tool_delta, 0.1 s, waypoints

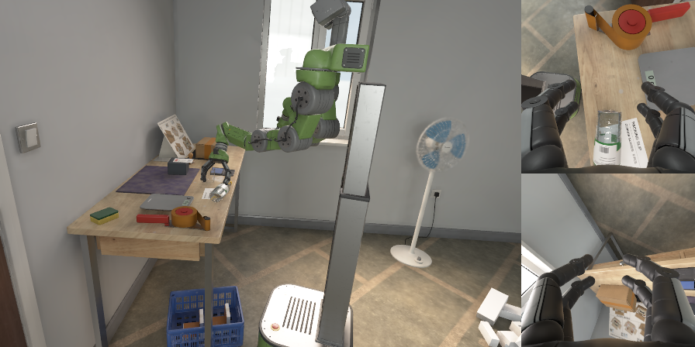R 148 413 1949, -16 87 47, -49 35 -80, 42, tips 19 -29 147, 18 29 147, -18 29 146, -18 -29 146. L -187 524 1381, -11 85 -52, -98 -1 20, 94, tips 18 55 147, 18 -55 147, -18 -55 147, -18 55 147. Base. Camera 657, 2 33 95, 100 -6 0

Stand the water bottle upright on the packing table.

R500500500500500500501t500500500i500501500m500501500r500499500 L500500500500500499499t500500500i500500500m500500500r500500500 B502427500
